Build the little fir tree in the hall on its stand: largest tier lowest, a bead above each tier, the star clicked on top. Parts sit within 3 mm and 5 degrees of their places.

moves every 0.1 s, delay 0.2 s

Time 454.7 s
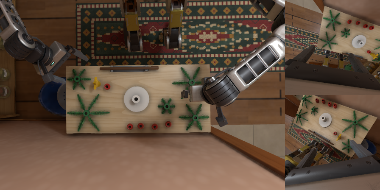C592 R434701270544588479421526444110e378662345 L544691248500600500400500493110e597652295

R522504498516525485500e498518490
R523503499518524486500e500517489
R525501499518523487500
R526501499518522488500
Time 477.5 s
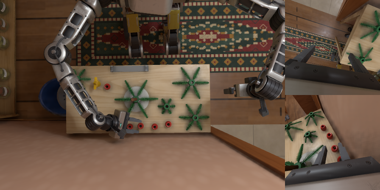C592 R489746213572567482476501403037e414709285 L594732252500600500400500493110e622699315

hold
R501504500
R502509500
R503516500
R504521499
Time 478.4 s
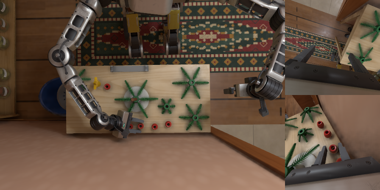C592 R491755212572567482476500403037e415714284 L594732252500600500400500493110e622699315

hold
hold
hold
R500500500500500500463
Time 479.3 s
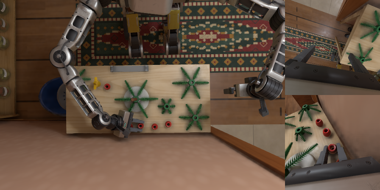C592 R492757212572567482476500403028e415715284 L594732252500600500400500493110e622699315

R499476499500504500500
R499463499500508500500
R499452498500512500500
R499448498500515500500e496463509
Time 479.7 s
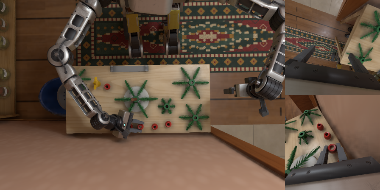C592 R491747211571567477469500405028e414709285 L594732252500600500400500493110e622699315

R499446497500516500500
R499445497500516500500
R499446497500516500500
R498446497500517500500
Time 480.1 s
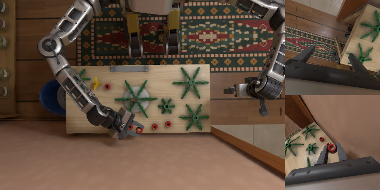C592 R491726210565567463450500413028e413697288 L594732252500600500400500493110e622699315

R498446498500517500500
R498446498500516500500
R498447499500517500500
R498449501500517500500e521467513
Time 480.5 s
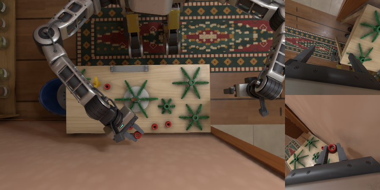C592 R490702209553567448430500429028e416683292 L594732252500600500400500493110e622699315

R497456508500518500500
R496468518500518500500
R496482527500518500500
R496492534501519500500
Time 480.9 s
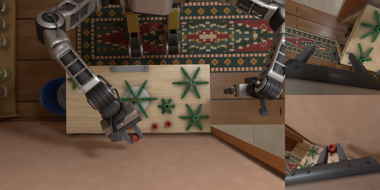C592 R489681212537567435413500450028e424669298 L594732252500600500400500493110e622699315

R496498539501519500500
R496501541501519500500e497483525
R495504539500518500500e496491517
R495509536500517500500e496497509
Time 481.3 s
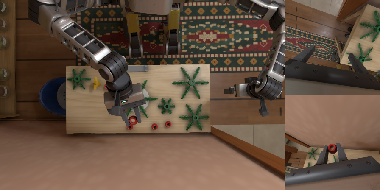C592 R487678229515567427402500480028e423657313 L594732252500600500400500493110e622699315

R497514527501513500500e496502500
R499516513501506500500e496505495
R500514503501502500500e497504495
hold
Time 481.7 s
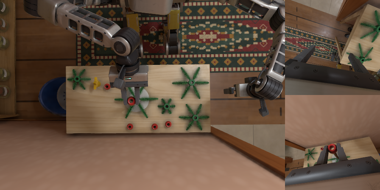C592 R485682241501567425400500498028e421657315 L594732252500600500400500493110e622699315

hold
R500500500
hold
R500501500
R501503500
R501505500
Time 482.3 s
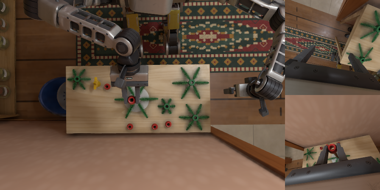C592 R485685241501567426400500499028e421658314 L594732252500600500400500493110e622699315

R501506500
R500509500
R500515500
R500523500
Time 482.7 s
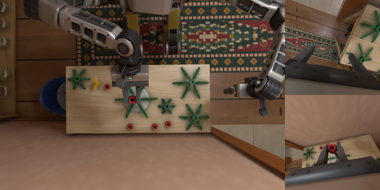C592 R485688241501567426400500499028e420658313 L594732252500600500400500493110e622699315

R500532500
R499540500
R499545500e498507492
R500547500e501507491
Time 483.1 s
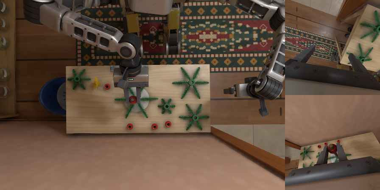C592 R486699241501567426400500499028e419660311 L594732252500600500400500493110e622699315

R501548500e503509487
R500547500e504510485
R499546500e505511483
R500543501e506512483
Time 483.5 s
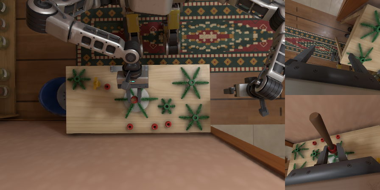C592 R485723241501567426400500499028e420665305 L594732252500600500400500493110e622699315

R500538501e506512484
R500528500e505510487
R500518500e503507491
R500510500e502504496
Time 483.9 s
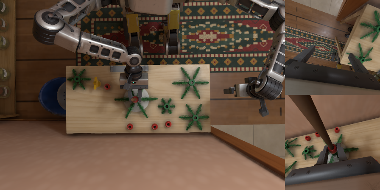C592 R485739241501567426400500499028e422670298 L594732252500600500400500493110e622699315

hold
hold
hold
hold
R500503500501500500511
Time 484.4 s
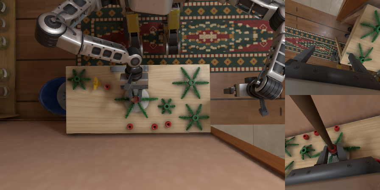C592 R485741241501566425400500499028e423671297 L594732252500600500400500493110e622699315

hold
R500503500
hold
R500498504
R500494509500498500500
